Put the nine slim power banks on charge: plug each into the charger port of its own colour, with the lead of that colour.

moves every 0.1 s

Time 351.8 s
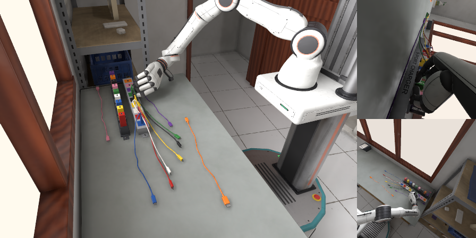C537 R445654502412539474525492403004t522548656i526582657m509564589r486561579l469560572e553550519

R501499499t501495500i499506500m500498506r500497504l500500503
Rt502497499i499505499m500497510r500497509l501497507
Rt503498499m500498511r500497509l502495506
R501498500i500502500m500500508r500499503l501498506
R502492500501496501500t503500499m500500503r500500503l500500504
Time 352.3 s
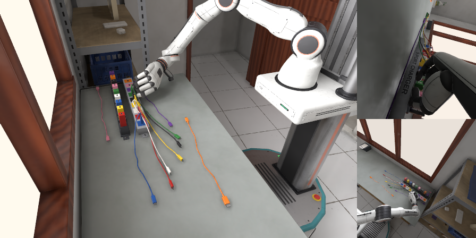C537 R445653502412539474525492403009t524544654i525588656m509561602r486557589l470555580e553549519

R501486501502492503500m500500503r500500503l500500504
R496483500503489505500t500503500i500498500
R493485498504487506500m499501502r500500503l501500502
R493490497503491504500t499502501i500498500
R495495498
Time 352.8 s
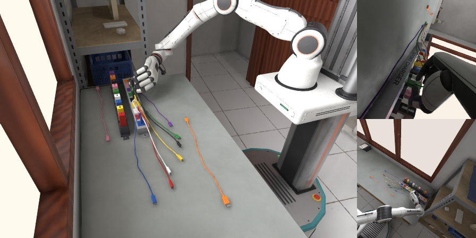C537 R443646501415535460542500409007t525547654i525588657m509562605r486557593l470556585e552553519

Rm500500501
hold
Ri500498500
hold
Ri500498499
hold
R501498499
R501498498
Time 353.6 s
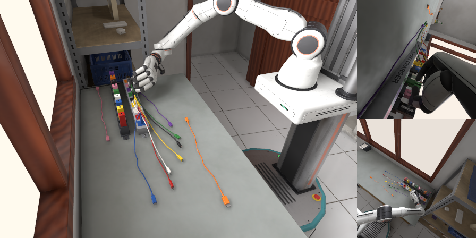C537 R442646501415535460542500409006t525547655i525587656m509561605r486557593l470556585e552553519

hold
hold
hold
R502498500t500501499i500499499
R501498501t500507497i501494497m500500497r500501498l500500497
R501498501t499504500i500496501m500500501r500500501l500499500
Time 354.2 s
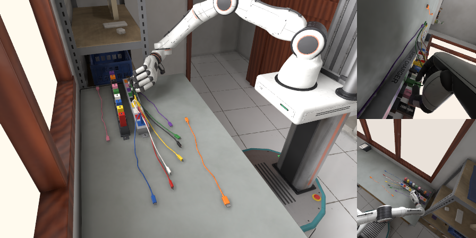C537 R442646501415535460542500409000t525551653i526583655m509561603r486557592l470556583e552553519

Rt500503501l500500501
Rt500501502i500497502m500501502
R501499500t500503501i501495500
Rt500504500i501494500
Rt500505500i500498500
